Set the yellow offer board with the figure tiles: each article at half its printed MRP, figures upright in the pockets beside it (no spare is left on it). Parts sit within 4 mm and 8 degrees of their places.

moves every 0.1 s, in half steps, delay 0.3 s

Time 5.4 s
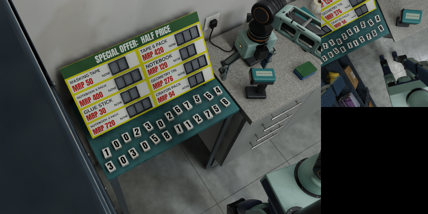C561 R572721408501600500595499533138e634658346

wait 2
R496502500501496498500
R491506500501490494500
R487512499502484492500
R479516500501476489500
R475518500502470488500
R470524500502464485500e469508526
R466526499501460482500e467512534
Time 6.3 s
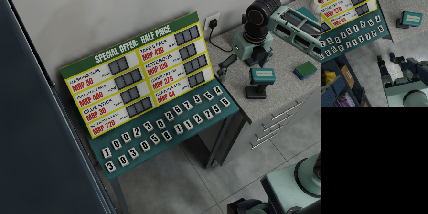C561 R571722408504600501593496537138e632659348

R462528502500456484500e463514537
R457530499497452485500e462518539
R457530499494448485500e464520544
R453532501493446487500e466524549
R452530503491444491500e468526553
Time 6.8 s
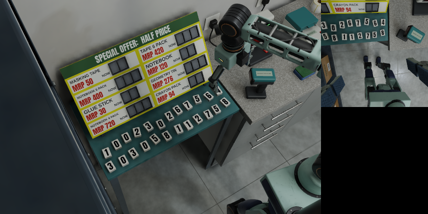C561 R562729408518598505571483569138e622662355

R451526502489444491500e473528556
R454522504489448496500e477530558
R456518505488450500500e486532558
R458512509486450504500e491534557
R461504513487454507500e496534557
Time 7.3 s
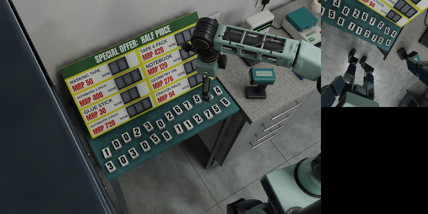C561 R549737408526596509525484596138e613669369

R466498515488458509500e501534556
R472494517487464511500e506532551
R478490520489468512500e508530548
R483488522490472513500e511528543
R486486524492476514500e513526539
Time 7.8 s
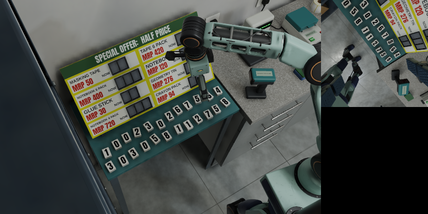C561 R537739411518598508479496598138e610678385

R492486523493482512500e513524535
R495488520494486510500e511520529
R496490516496488507500e510516519
R498492512499492506500e507510513
R499496506
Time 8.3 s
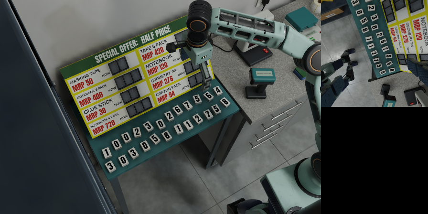C561 R533736417506600502457500590138e613686397

hold
R500500500500500500500
hold
hold
hold
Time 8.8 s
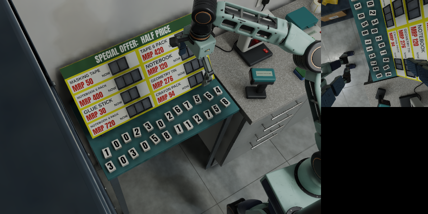C561 R532734420500600500450500587138e615688400

B500502500
B500505500
B499509500
B499514500
B499517500
B499521500
B498524500
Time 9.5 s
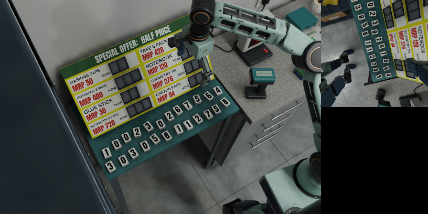C561 R531734419500600500450500587138e613688399

B498526500
B498528500
B498532500
B497534500
B497535500
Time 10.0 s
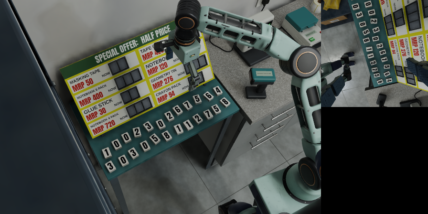C561 R520734415500600500450500587138e602688394

B497537500
B498537500
B498538500
B497538500
B497538501
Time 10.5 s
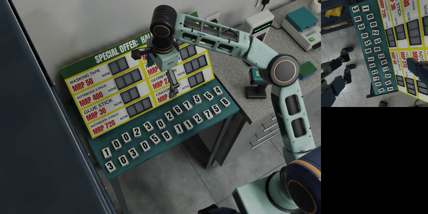C561 R502734407500600500450500587138e585688387

B497537501
B498537500
B498534500
B498533500
B498530500
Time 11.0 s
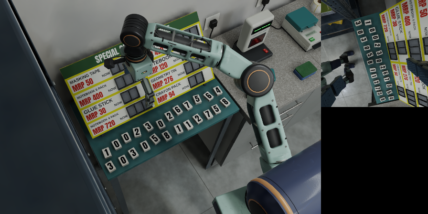C561 R483734399500600500450500587138e565688379

R502500501 B498528500
B498525500
B498522500
B498518500
B499515500
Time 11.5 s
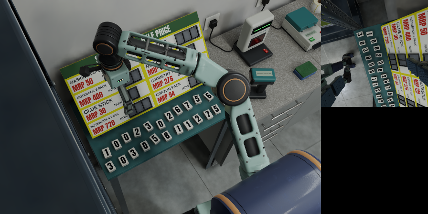C561 R467734392500600500450500587138e549688372

B500511500
B500507500
B499504500
hold
hold
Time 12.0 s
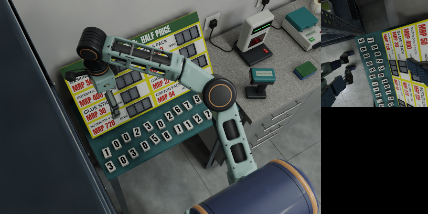C561 R458734388500600500450500587138e540688368

hold
hold
hold
hold
R500506500e500506500
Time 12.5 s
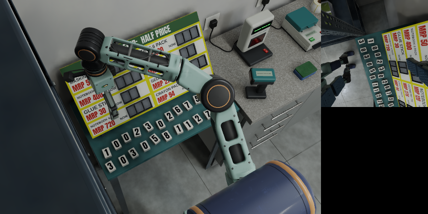C561 R457734388500600500450500587138e540688368

R500516500e500516500
R500526500e500526500
R500532500e500532500
R500540500e500538500
R500548500e502542501
R500550500e503542502
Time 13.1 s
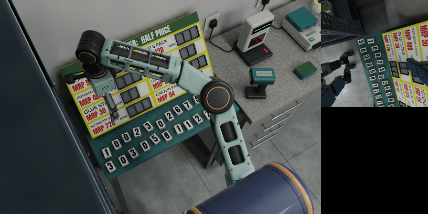C561 R457736388500600500450500587138e540691368

R500546500e502542501
R500542500e500542500
R500542500e500542500
R500542500e500542500
R500542500e500542500
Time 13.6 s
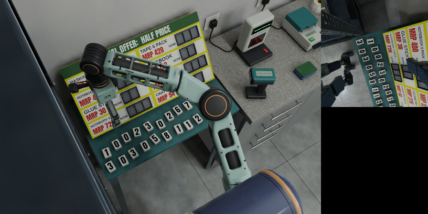C561 R457750388500600500450500587138e540702368

R500540500e498542499
R500540500e498542499
R500542500e499542502
R500542500e499542502
R500542500e500540500
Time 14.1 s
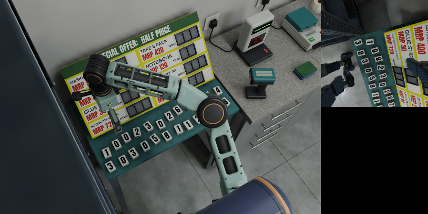C561 R458762388500600500450500587138e540714368

R500540500e498540499
R500538500e498540499
R500542500e500542500
R500542500e500542500
R500540500e498542499
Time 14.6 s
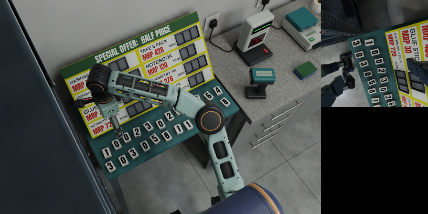C561 R457773388500600500450500587138e540726368

R500540500e498542499
R500542500e500542500
R500544500e499542502
R500542500e499542502
R500538500e500540500
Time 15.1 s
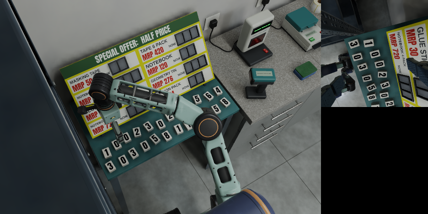C561 R457784388500600500450500587138e540737368

R500536500e498540499
R500528500e495538497
R500520500e495530497
R500510500
hold
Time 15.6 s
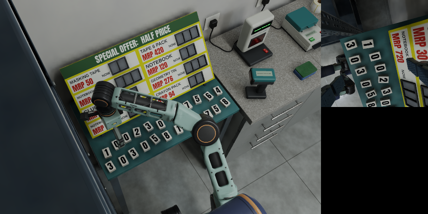C561 R457795388500600500450500587138e540749368

hold
hold
hold
R500504500500500500460
R500516500500500500460
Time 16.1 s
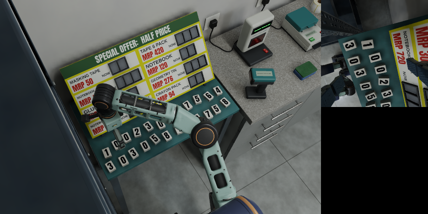C561 R457798388500600500450500587138e540752368

R501534503500500500460
R500554504500500500460
R501568503500500500460
R501564503500500500460
R502554501500500500461e510518519
R500536500
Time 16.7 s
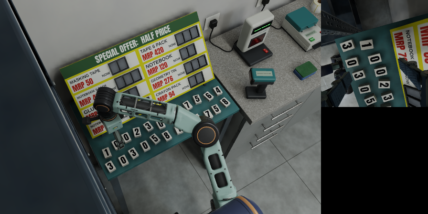C561 R457805388500600500450500586104e541753369

R500520500
R500506500
hold
hold
hold
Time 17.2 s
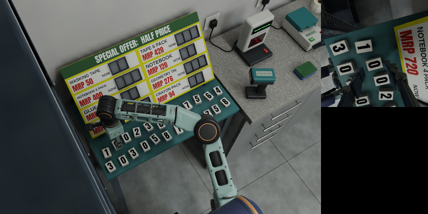C561 R458818389500600500450500587050e544757373

R500520500
R501538498
R500538500
R500526500
R500514500
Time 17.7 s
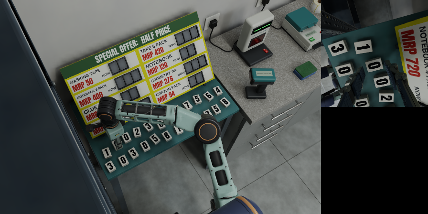C561 R458821389500600500450500586050e544757374

R500506500499500502482
R500502500
R500502500
hold
hold
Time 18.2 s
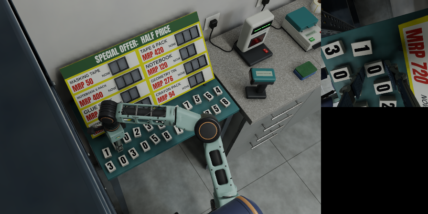C561 R458826389500600500450500586048e545759375

hold
hold
R500480500
R502456501502500501500
R508438514510500506500e521472482
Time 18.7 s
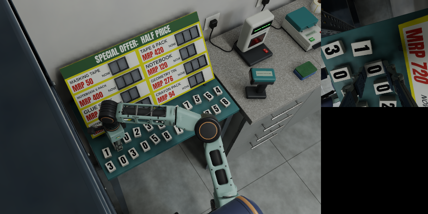C561 R458826389500600500450500586041e545759375

R519430531523500513500e547460478
R529422551530500517500e567450471
R535420565535500520500e576448467
R536424575537500521500
R537428581537502521500
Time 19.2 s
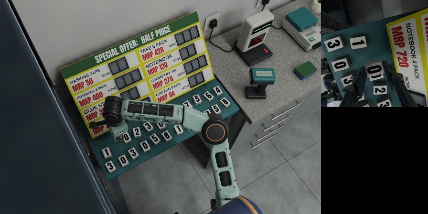C561 R460812393493599511450487586041e550753371

R537430585537502521500
R537438585535500520500e571482471
R536440591537500521500e570490477
R531448593536500522500
R518468586533500519500
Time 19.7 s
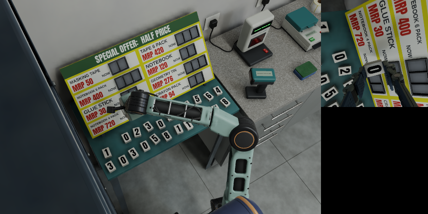C561 R471792415475586544457450575041e570741361

R510486577528500516500
R501500547516500509500
R497508521
R494506506502502501500
hold
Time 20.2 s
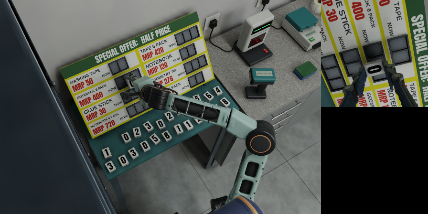C561 R476782436463567565466425558041e584739357

hold
hold
R495506504
R491510511
R490510513
R494510510500498500500
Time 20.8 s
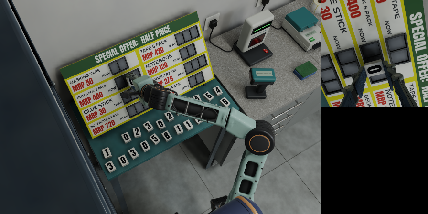C561 R476783439462564567468423556041e583740357

R494510510e498512515
R493510512
R495508509
R498504503500500500510
R499502502500500500509
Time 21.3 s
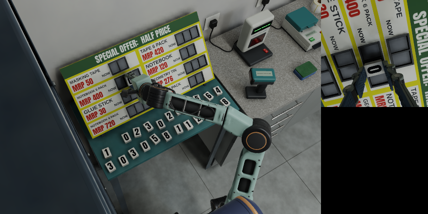C561 R474786441462565566468424556041e582742361

hold
hold
hold
hold
hold
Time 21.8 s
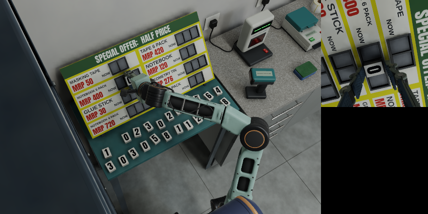C561 R473787443462565566468424556050e581743362

R507490488
R513480473498500499500
R513486448486502492500
R505506425472502484500
R493534407461500480500e466506515
R488556399455500475500e449514529
R483572403453502474500e435520535
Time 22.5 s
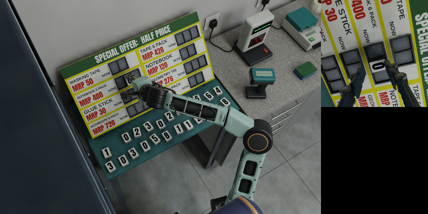C561 R475785435465570562465429561050e582740359

R480578404453502474500e428528538
R479586410453502474500e423540544
R478588421455502475500e422548546
R481586439460502478500e430552543
R488576459469500482500
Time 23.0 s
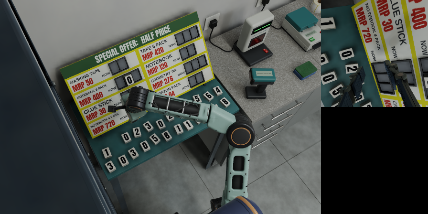C561 R471802409484595527455468583050e569744365

R496550479481500489500
R497524494
R500508500
hold
hold
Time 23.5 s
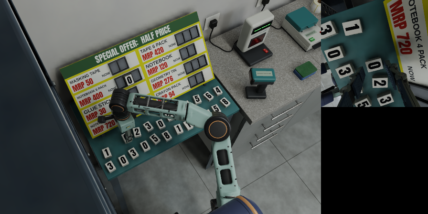C561 R468820397500600500453501588050e553756375

R500498500
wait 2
R500510500
R498518499
R500522500
R500520500
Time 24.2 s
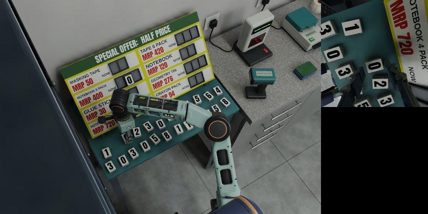C561 R468821397500600500453500588050e553756375

R500514500
R500508500500500500482
hold
R499502502
hold
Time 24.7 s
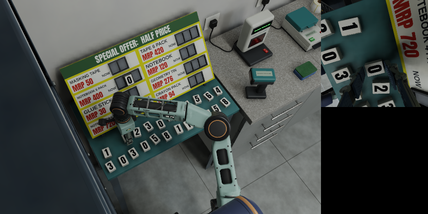C561 R468826396500600500453500588050e553757376

R500502500
hold
hold
R500480500
R501456503502500501500
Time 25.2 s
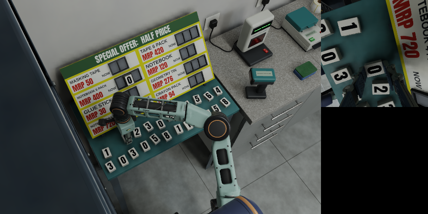C561 R468826397500600500453500588041e553757376

R507440513512500507500e520474484
R515432527523500513500e544462474
R525426546530498517500e561454465
R530420561533498519500e570454461
R532424570535498520500e572462462
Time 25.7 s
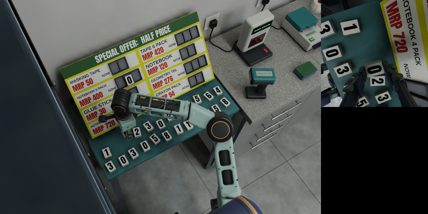C561 R469816399496600506453493588041e555754374

R531428575537498521500e572470462
R531434579537500521500e568476465
R532436582537500521500e563482469
R530442586537498521500e560490474
R526450588538498519500e553496479
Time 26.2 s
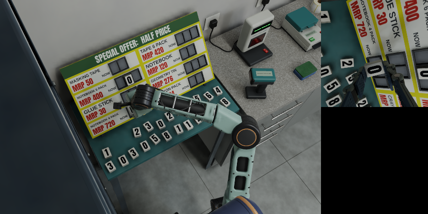C561 R477795417478590537456457579041e573743364

R516468582534500517500e538502489
R506488572528500516500
R500502546516500509500
R496508519505500503500
R497506505
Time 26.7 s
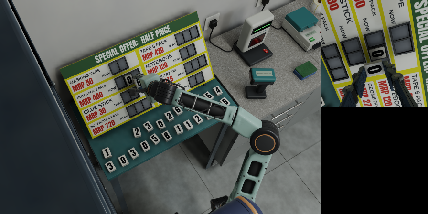C561 R484783440464568563466427559041e588741358

hold
hold
R496506507
R493514512499498502500
R492516514
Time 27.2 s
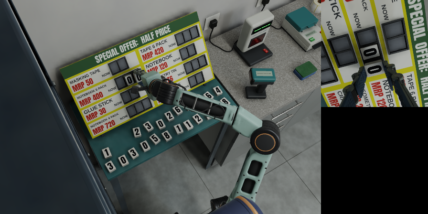C561 R483784444462564566468424556041e589742359

R496512511
R496506507
R497504505500500500510
R499502502500500500509
R499500502
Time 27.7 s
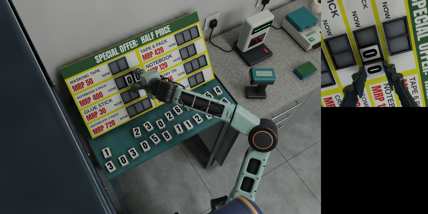C561 R482787447461565566468424556041e588743361

hold
hold
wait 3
R507490488
R513482473498502499500
R515488449484504496500
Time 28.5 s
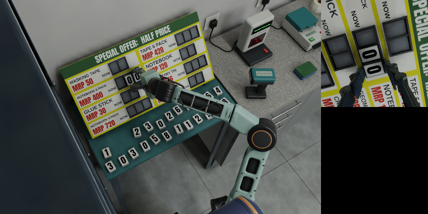C561 R481787447461565566468424556050e587744362

R509506427469506490500e490496497
R501532413458510485500e469500510
R492556404451512482500e453502519
R489570405450514479500e443508528
R489578409450514479500e438518534
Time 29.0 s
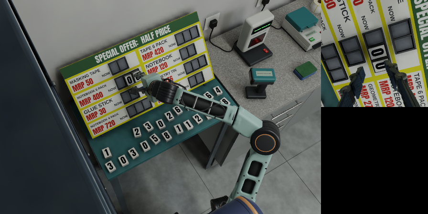C561 R484785439464570561468429562050e588742359

R486586414451514477500e432528540
R485588425454514476500e429538545
R487584442459514479500e435542546
R492574461469512482500e447542541
R495550481481506489500
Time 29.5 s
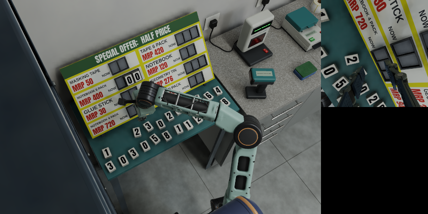C561 R482802414484595527468469590050e573745366

R498526495
hold
hold
hold
R500510500
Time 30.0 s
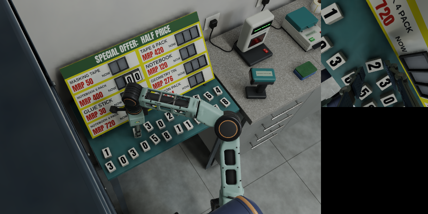C561 R479820403500600500475500597050e562753374

R500520500
R499522502
R499520502
R500514500
R500508500500500500482
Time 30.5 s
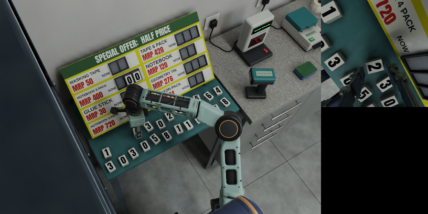C561 R479823403500600500475500597050e563754375

hold
R500502500
hold
hold
hold
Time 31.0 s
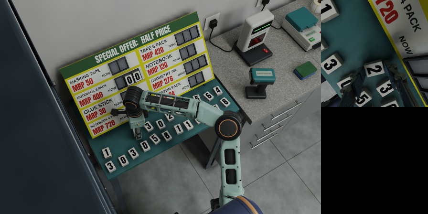C561 R479826403500600500475500597044e563755376

hold
R500480500
R500456500502500501500
R498434508514496508500
R494422519528490516500e535458462
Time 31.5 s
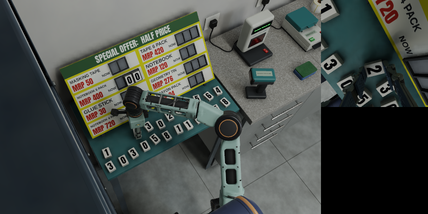C561 R479826403500600500475500597041e563755376

R490414534539486520500e542458457
R484408549546486521500e543458453
R479408557547486522500e537462454
R476414562547486522500e534470460
R474422570548486520500e529478468
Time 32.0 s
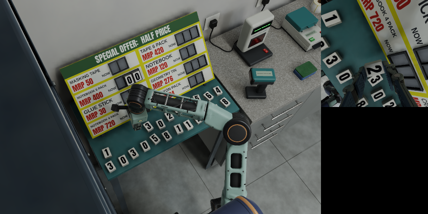C561 R478808408490598518470479593041e569746368

R472432571549488518500e521484475
R470456570544490516500
R471478564536492513500
R481498542523496508500
R490506517
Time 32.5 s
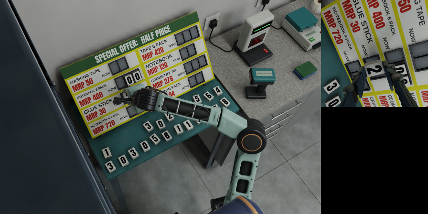C561 R472786425469577555467436570041e576739358

R497506505
hold
hold
hold
R496506507
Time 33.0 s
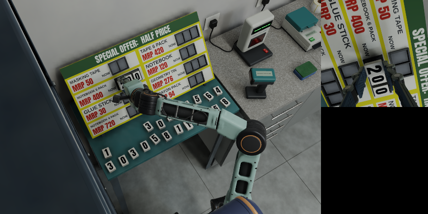C561 R467784435462564567469423556041e576738357

R490512513498498499500
R491516516
R493512512
R496506507
R498504503500500500510
